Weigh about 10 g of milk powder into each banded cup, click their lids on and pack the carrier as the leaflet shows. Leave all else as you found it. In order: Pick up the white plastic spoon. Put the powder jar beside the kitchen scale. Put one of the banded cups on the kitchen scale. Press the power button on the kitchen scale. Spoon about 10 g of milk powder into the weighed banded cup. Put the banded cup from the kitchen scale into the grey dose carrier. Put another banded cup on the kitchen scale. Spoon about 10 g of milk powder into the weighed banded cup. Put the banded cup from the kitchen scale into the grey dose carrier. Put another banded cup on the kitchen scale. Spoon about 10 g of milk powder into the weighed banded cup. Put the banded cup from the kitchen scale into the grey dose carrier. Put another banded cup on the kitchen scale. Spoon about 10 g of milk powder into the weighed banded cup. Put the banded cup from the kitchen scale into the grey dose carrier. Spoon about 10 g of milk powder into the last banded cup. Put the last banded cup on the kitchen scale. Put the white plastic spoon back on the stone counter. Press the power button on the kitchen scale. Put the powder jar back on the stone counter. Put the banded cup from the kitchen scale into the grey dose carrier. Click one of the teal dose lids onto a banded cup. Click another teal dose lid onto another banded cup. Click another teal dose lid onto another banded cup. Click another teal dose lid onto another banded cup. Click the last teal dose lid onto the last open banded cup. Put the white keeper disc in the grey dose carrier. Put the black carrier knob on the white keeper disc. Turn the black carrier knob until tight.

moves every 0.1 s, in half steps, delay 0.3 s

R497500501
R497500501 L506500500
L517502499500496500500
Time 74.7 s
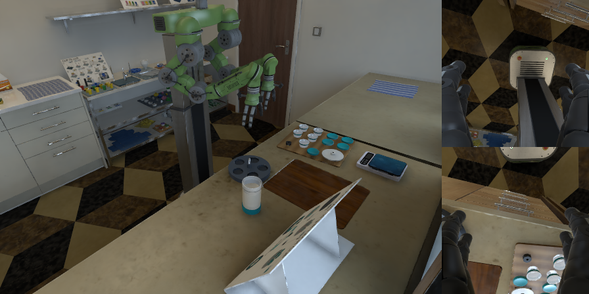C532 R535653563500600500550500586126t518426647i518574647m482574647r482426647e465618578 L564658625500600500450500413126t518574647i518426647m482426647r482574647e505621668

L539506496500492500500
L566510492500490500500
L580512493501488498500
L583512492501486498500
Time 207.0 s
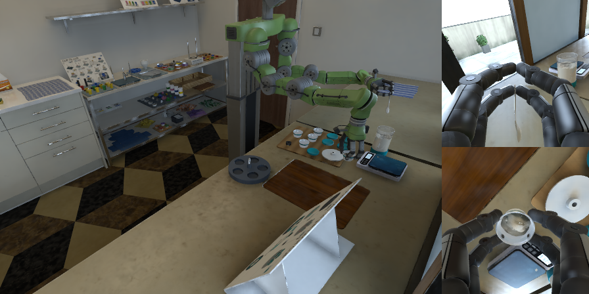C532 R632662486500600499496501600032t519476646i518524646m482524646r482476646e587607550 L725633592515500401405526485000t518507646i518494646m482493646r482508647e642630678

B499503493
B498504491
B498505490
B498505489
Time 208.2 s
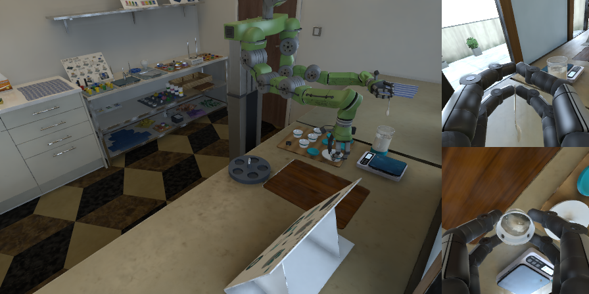C532 R616662486500600499506501600032t519476646i518524646m482524646r482476646e578607554 L720633583506500400404526494000t518507646i518494646m482493646r482508647e645630676

B497507482
B497507483
B497508483
Ri501494498m501493498r501507498 B496508483
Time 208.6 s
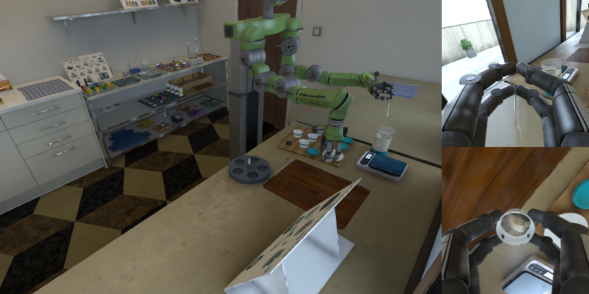C532 R608662487500600499511501599032t519476646i518524646m482524646r482476646e572607556 L716633578500500400403526499000t518507646i518494646m482493646r482508647e646630675

Ri501494498m501493498r501507498 B497507484
Ri501494499m501493498r501507498 B497506485
Ri501494499m501493498r501507498 B497506486
Ri501494499m501493498r501507499 B497506487
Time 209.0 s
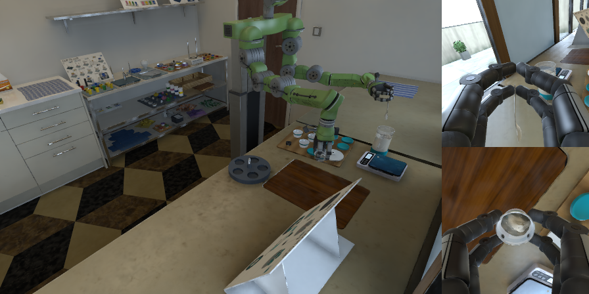C532 R600663488500600499516501599032t519476646i518524645m482524646r482476646e568607559 L712633573495500400403526504000t518507646i518494646m482493646r482508647e647630674

Ri501493499m501493498r501507499 B498506488
Ri501493499m501493498r501507499 B498505489
Ri501494499m501493498r501507498 B498504491
Ri501494498m501493498r501507498 B498503493
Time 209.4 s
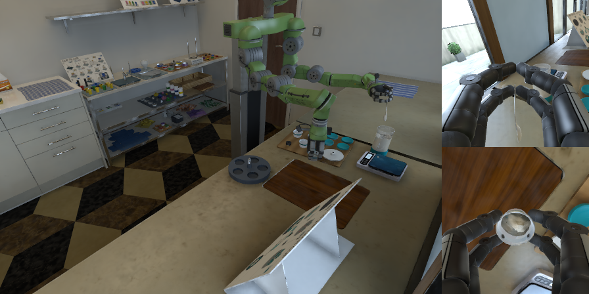C532 R593662489500600499520501598032t519476646i518524646m482524646r482476646e564607561 L709633570491500400404526508000t518507646i518494646m482493646r482508647e649630673

Ri501494498m501493498r501507498 B499502494
Ri501494498m501493498r501507498 B499502496
Ri501494499m501493498r501507498 B500501497
Ri502494499m502493498r502507498
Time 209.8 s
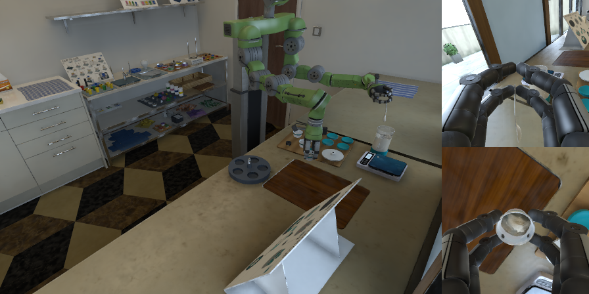C532 R589662490500600499523501597032t519476646i518524646m482524646r482476646e562607563 L707633568489500401404526511000t518507646i518494646m482493646r482508647e649630672

Ri502494499m502493498r502507498 B500501498
Ri502493498m502493498r502507498 B499502496
Ri502493498m502493498r502507498 B498503493
Ri502493498m502493498r502507498 B498504491
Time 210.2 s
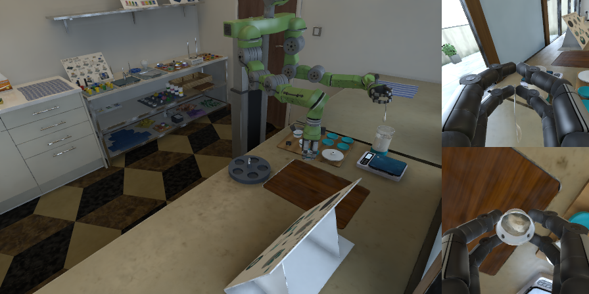C532 R588663490500600499523501597032t519476646i518524646m482524646r482476646e562607563 L707633567488500401404526511000t518507646i518494646m482493646r482508647e649630672

Ri502494498m502493498r502507498 B497506488
Ri502494498m502493498r502507498 B497507486
Ri502494499m502493498r502507499 B497507485
Ri502494499m502493498r502507498 B497507484
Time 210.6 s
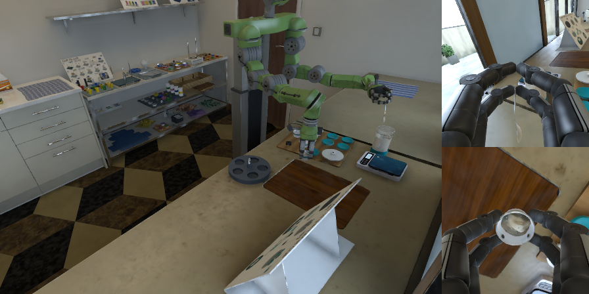C532 R584662491500600499526501597032t519476646i518524646m482524646r482476646e559607565 L704633565486500401404526514000t518507646i518494646m482493646r482508647e650630671

Ri502494499m502493498r502507498 B497507484
Ri502494499m502493498r502507498 B497507484
Ri502494498m502493498r502507498 B497507484
Ri502493498m502493498r502507498 B497507485
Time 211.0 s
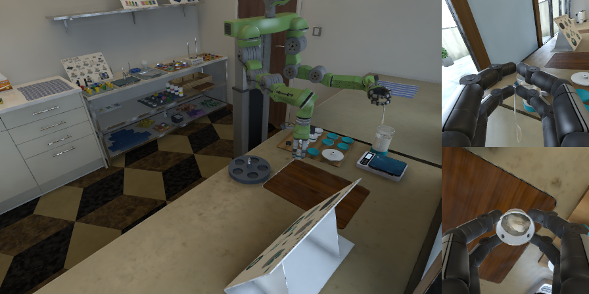C532 R576662494500600499531501595032t519476646i518524646m482524646r482476646e556607568 L700633561480500402405526519000t518507646i518494646m482493646r482508647e651630670

Ri502493498m502493498r502507498 B497506487
Rt499505499i502494499m502493498r502507499 B498505489
Ri502494499m502493498r502507499 B498504491
Ri502494499m502493498r502507498 B499503493
